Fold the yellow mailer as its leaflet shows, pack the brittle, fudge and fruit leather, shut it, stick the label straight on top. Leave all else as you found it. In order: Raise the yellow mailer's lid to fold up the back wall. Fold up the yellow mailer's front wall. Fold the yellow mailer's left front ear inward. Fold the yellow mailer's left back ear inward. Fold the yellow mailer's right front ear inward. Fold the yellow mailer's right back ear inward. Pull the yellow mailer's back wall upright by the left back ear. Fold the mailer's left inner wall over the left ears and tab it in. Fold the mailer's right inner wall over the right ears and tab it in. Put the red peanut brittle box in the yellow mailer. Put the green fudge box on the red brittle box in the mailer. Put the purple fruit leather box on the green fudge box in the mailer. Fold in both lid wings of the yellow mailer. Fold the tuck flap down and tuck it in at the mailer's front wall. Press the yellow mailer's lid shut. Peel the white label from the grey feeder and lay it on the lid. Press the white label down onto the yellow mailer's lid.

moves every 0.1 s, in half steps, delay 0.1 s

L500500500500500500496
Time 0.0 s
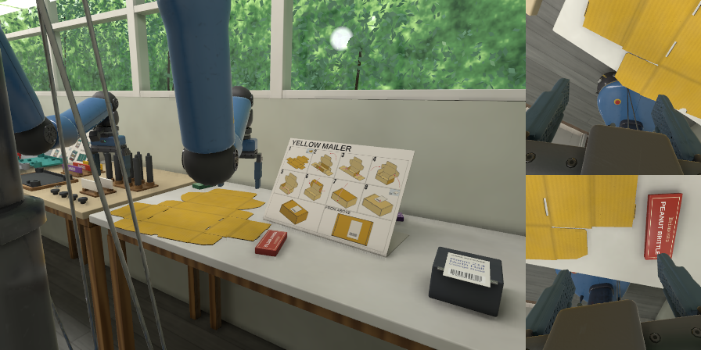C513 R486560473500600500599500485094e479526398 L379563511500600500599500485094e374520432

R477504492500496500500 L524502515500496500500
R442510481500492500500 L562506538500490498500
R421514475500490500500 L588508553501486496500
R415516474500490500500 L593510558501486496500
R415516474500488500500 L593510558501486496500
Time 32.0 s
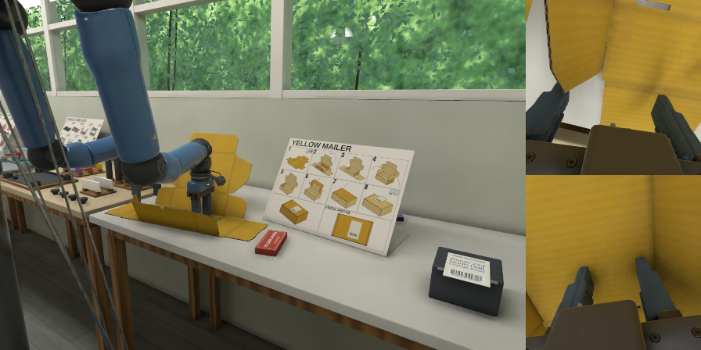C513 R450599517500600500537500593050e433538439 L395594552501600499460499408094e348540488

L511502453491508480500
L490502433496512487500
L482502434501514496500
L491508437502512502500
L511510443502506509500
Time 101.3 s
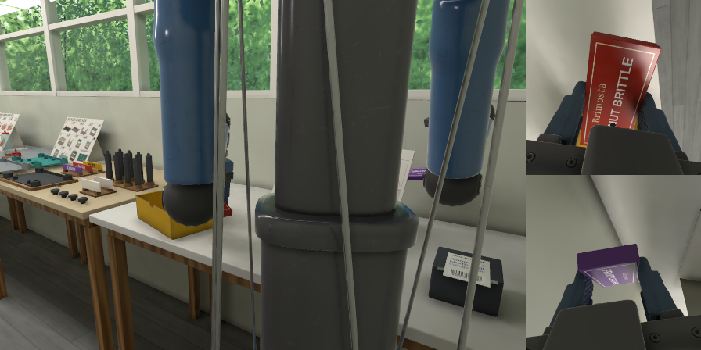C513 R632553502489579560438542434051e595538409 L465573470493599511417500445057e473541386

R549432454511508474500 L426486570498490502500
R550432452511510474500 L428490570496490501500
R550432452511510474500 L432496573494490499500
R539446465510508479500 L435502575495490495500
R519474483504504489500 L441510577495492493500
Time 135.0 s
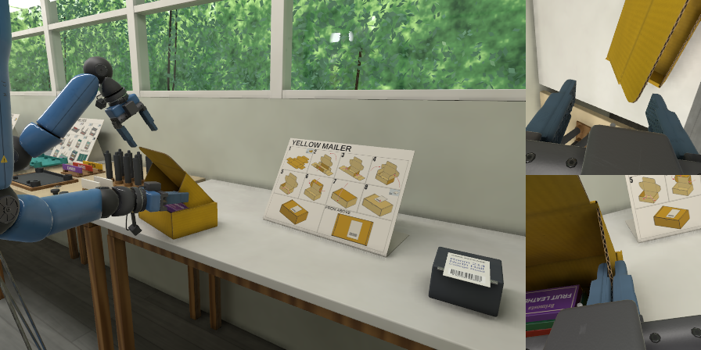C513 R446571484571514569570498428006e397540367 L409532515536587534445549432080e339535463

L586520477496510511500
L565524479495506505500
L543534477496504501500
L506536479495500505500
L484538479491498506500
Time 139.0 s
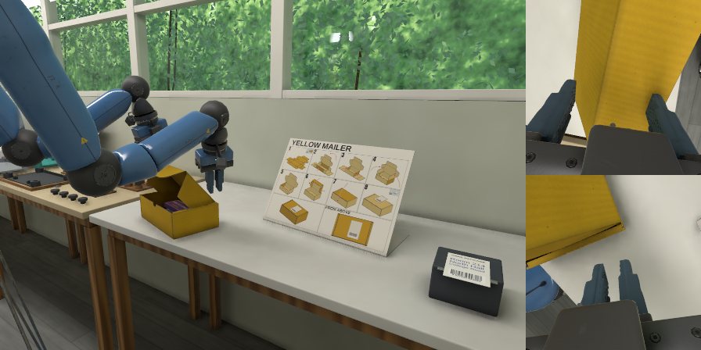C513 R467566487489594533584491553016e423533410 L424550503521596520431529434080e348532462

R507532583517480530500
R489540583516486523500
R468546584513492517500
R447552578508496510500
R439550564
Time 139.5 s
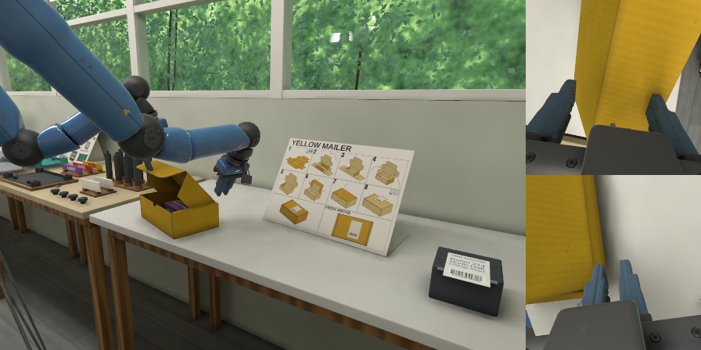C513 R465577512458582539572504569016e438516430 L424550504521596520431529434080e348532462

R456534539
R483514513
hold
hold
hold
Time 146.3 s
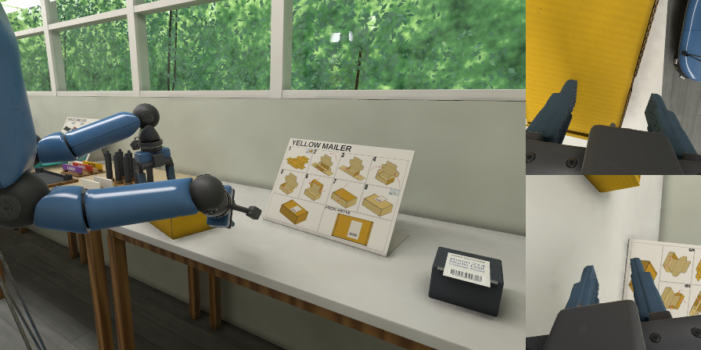C513 R481576460510550586506414550038e400541382 L421572500508599507425511434078e346533462

B508491492
B513485487
B518481483
B522477479
B525472476
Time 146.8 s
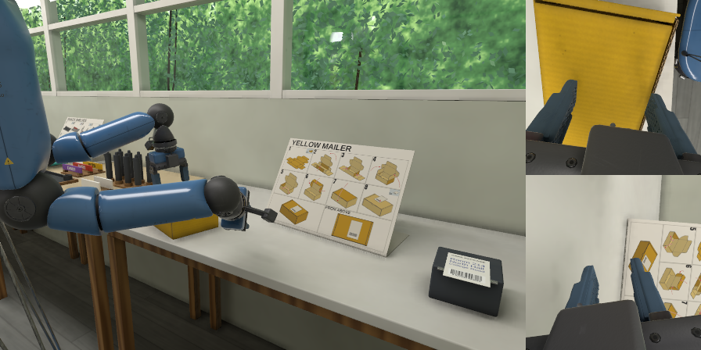C513 R493576454514550585509414550038e408541380 L435571497509599507422511438078e357533463

B528469473
B530466470
B532464468
B535461466
B536460464
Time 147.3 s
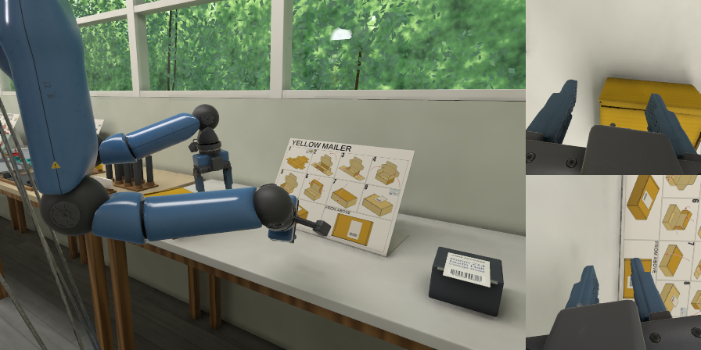C513 R527576436525550583515414548038e435541374 L475571486509599506415511448078e395533462

B536459464
B536459464
B536459464
B535461465
B534463467
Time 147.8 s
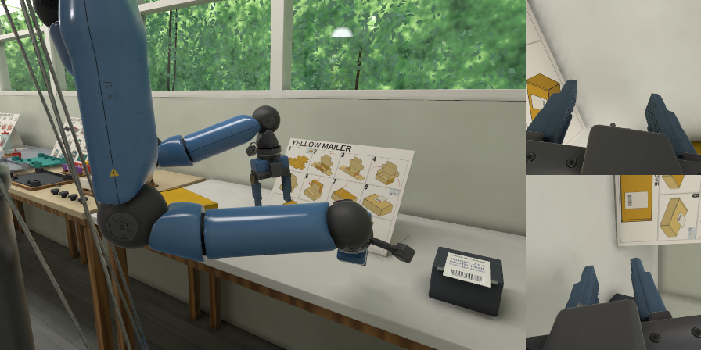C513 R559576414535550579521414546038e456541365 L513572470510599505409511459078e427533457

B532465469
B529468471
B526471474
R496496499 B523475478
B519479482
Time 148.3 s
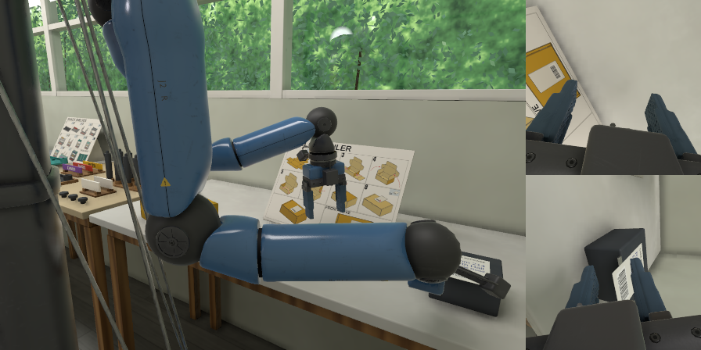C513 R586576390544550574526414543038e480541352 L547572451510599504405511471078e463533447

B515484485
B511488489
B506493494
hold
hold
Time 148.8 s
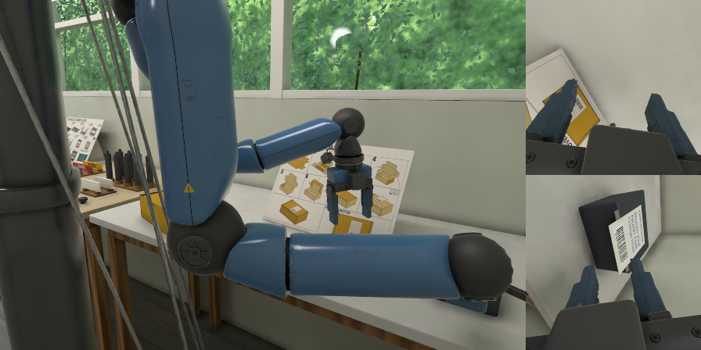C513 R593576382547550573528414542038e486541348 L557572444510599503404511474078e473533443

R514512533500498498500
R533526563
R536520558500498500500
R527508540
R512500521
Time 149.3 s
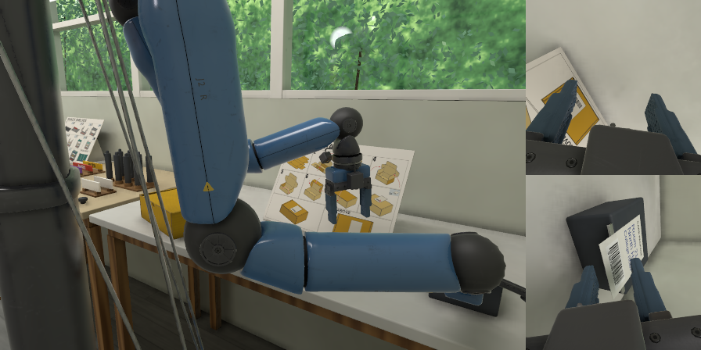C513 R599580393546550573527413542038e491541348 L556572445511599503404511474078e472533443

hold
hold
R498500500500500500462
hold
hold
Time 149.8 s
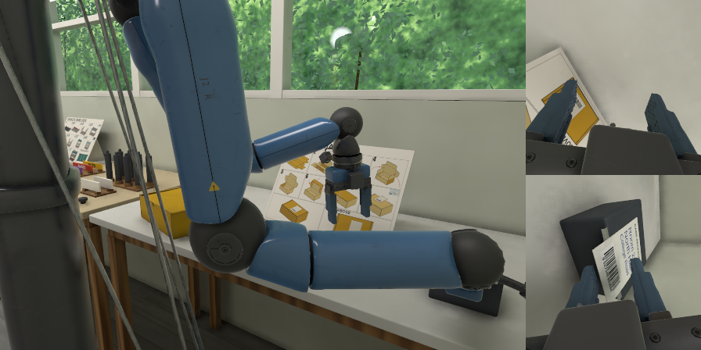C513 R599580395546550573527413542038e493541348 L556571445511599503404511474078e472533443

hold
hold
hold
hold
hold
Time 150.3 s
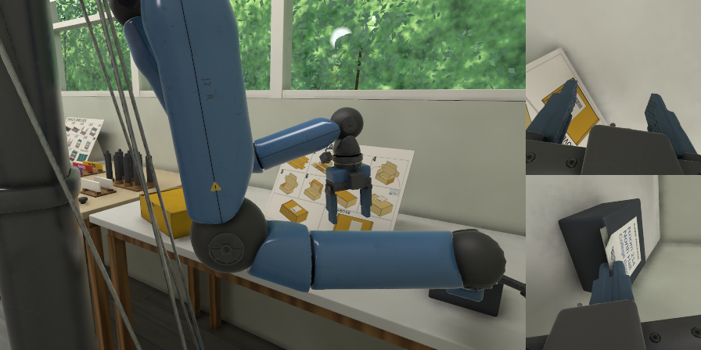C513 R600579395546549574526413542000e493541348 L556571445511599503404511474078e472533443

R498504498
R500476502
R501444504
R503432507
R501434504
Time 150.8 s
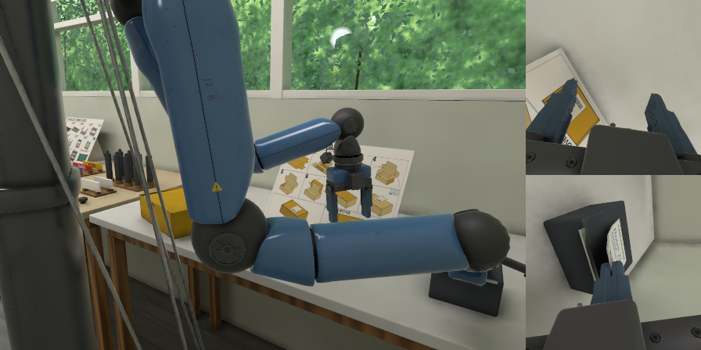C513 R600571396546550573527413542000e493541348 L556572444510599503404511474078e472533443

R496426497
R494422491
R496450491
hold
hold
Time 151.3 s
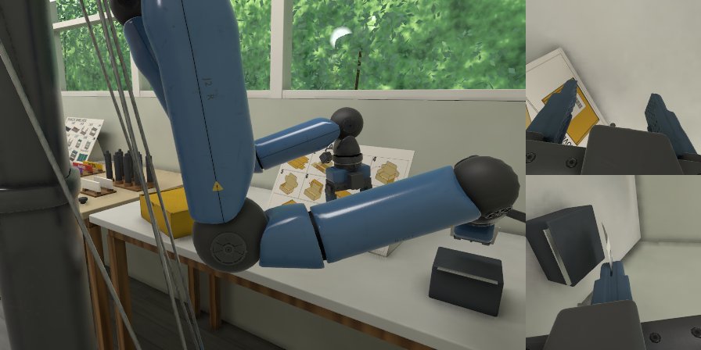C513 R599555394546550573527413542000e494541348 L556572445511599503404511474078e472533443

hold
hold
hold
R502500500
hold
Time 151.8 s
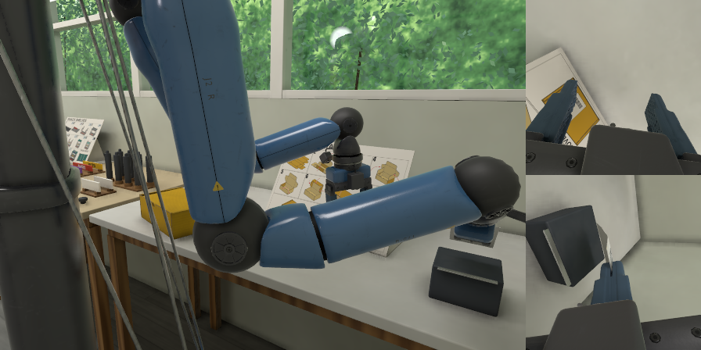C513 R600555395546550573527413542000e494541348 L556572445511599503404511474078e472533443

hold
hold
R483494539498516500500 L483490539506496487460
R467490577498532498500 L465478577513492472460
R457486592501538496500 L455474591514490468460
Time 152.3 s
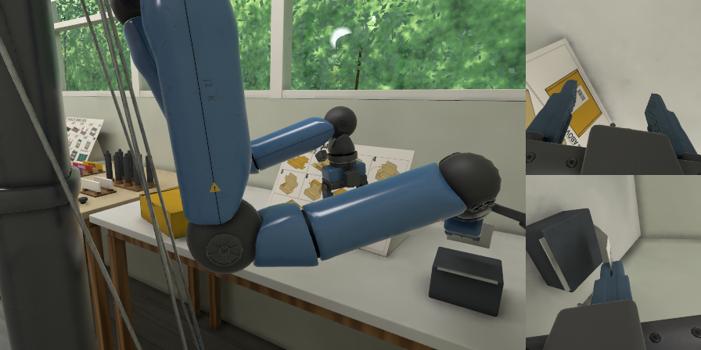C513 R597554403554550567531414539000e488541349 L553569453520598508407522472078e464536445

R455482589503538494500 L455474591514490468500
R458484582505534493500 L460476582514492470500
R466486575506532491500 L466478575513492472461
R468488571508530491500 L468480573511492472500
R468486573510528490500 L466478575511492472500
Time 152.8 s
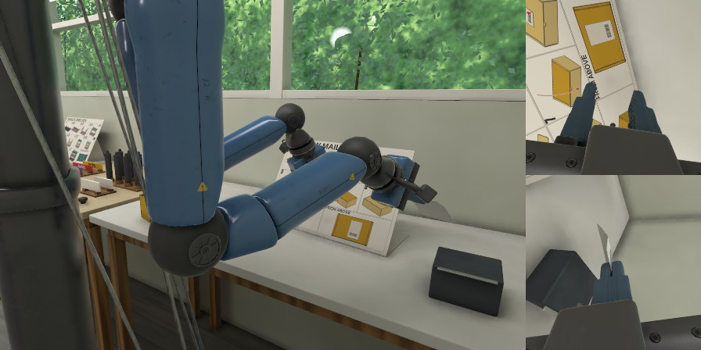C513 R586551424575545549536410526000e481541346 L542563473544587521418548469038e446541446

R470486564510524490500 L463476579511492472500
R483490536507514493500 L460474584512492470500
L464476573511494472500
R500500498500500500500 L481486535507496485500
L497496506
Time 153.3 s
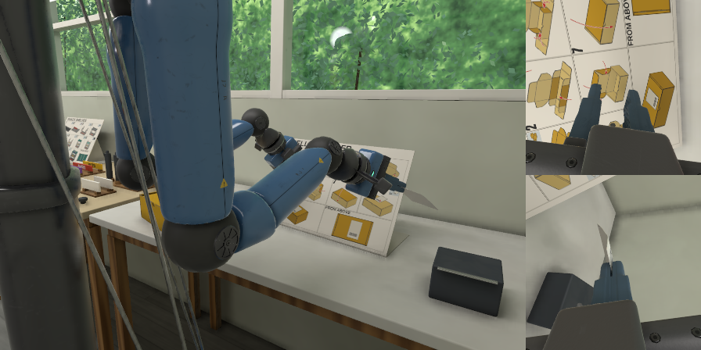C513 R581548435584537540533407516000e484541349 L532557494563571532436571470028e429541441

L502500498500500500500
hold
R500500500
hold
hold
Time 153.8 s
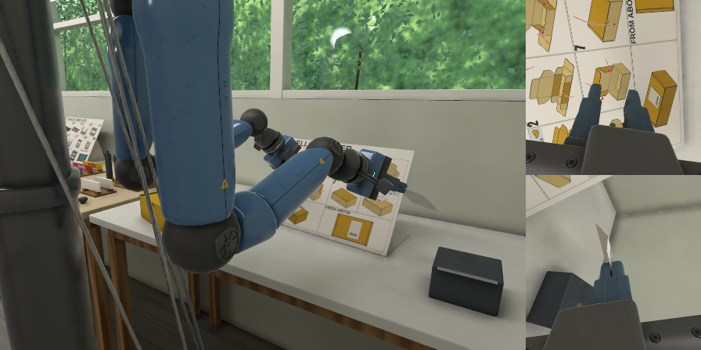C513 R582548434584537540534407516000e484541349 L533557494563570532436571470028e428541440

L502500498
L502502498
hold
hold
hold
hold
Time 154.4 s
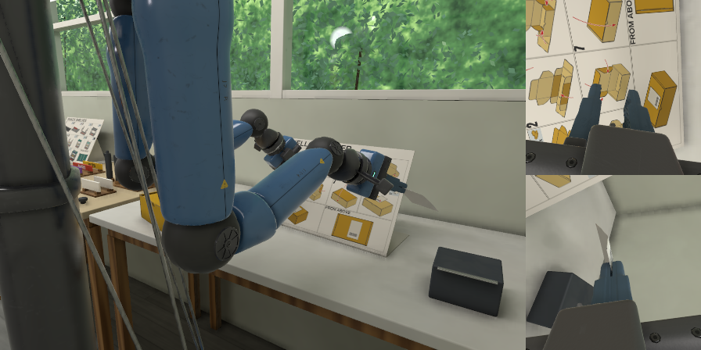C513 R582548434584537540534407516000e484541349 L533557494563570532436571470028e428541441

B496502502
B490506504
B485511507
B480514509
B475517512
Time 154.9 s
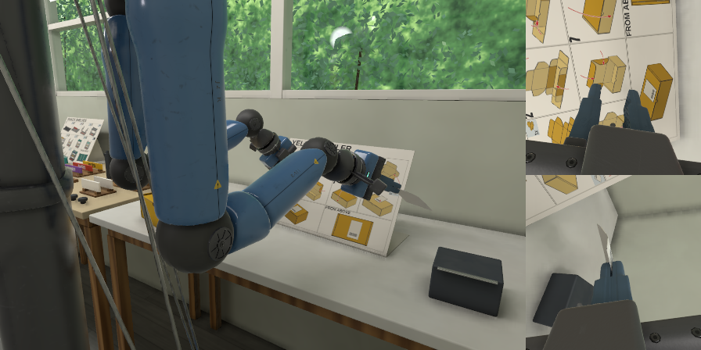C513 R577549436583538541534407516000e480541350 L528557495563571533436571470028e423541441

B470520514
B466523516
B462525517
B460527519
B457529520
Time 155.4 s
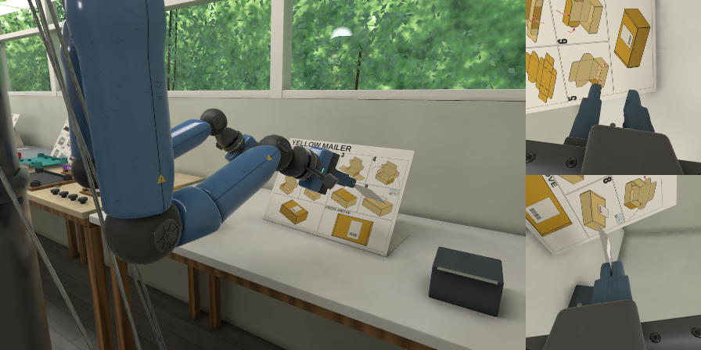C513 R550549447580537546532407519000e456541355 L497557503561571537438571466028e393541442

B455530521
B454530521
B454531521
B454531521
B455530521
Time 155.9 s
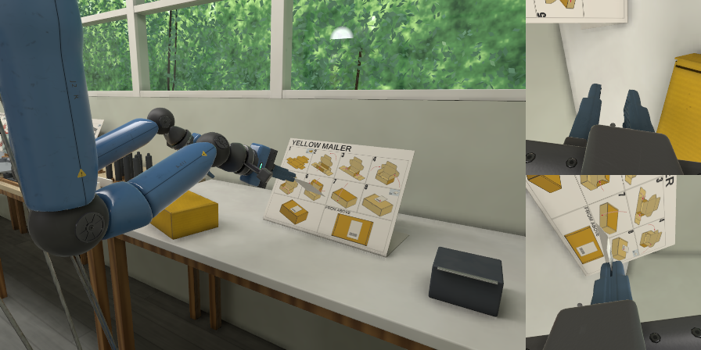C513 R517548458577537552531407521000e434541358 L460557509558570541441571461028e364541441

B457528520
B459527519
B461526518
B465524516
B469521514
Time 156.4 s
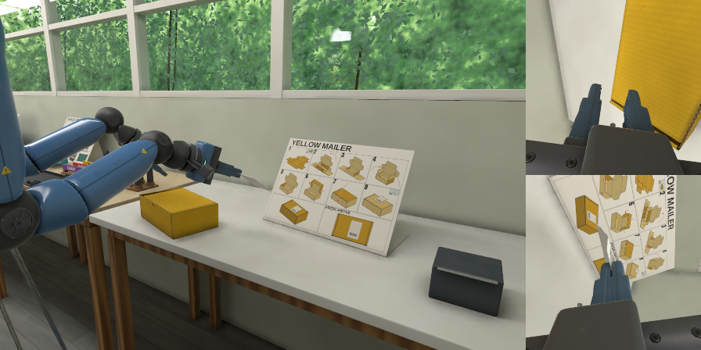C513 R483548466573537558529407523000e407541360 L422557513555570545444571457028e332541437

B474517512
B479514510
B484511508
B489508505
B495504503
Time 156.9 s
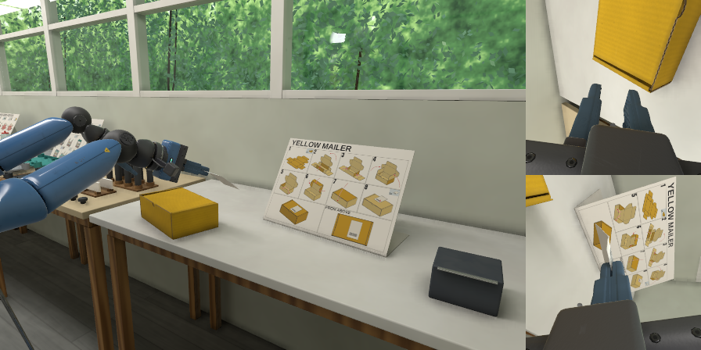C513 R463548469570537561528407524000e392541361 L400557514553570548446571454028e313541434

hold
hold
hold
hold
hold
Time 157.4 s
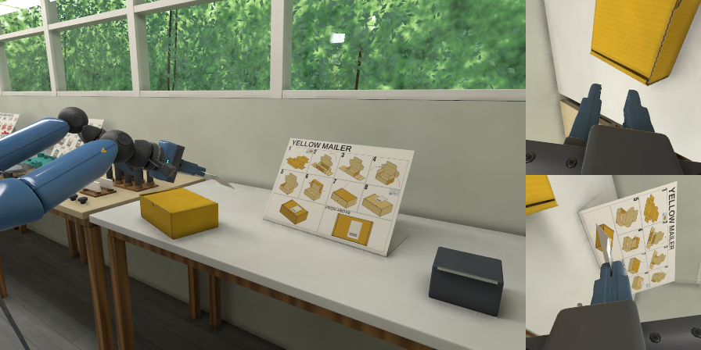C513 R461549470569537561528407525000e391541361 L398557514552571548447571454028e312541434

hold
hold
hold
R497502506 L506502503497500504500
R472510529 L525512521485500516500
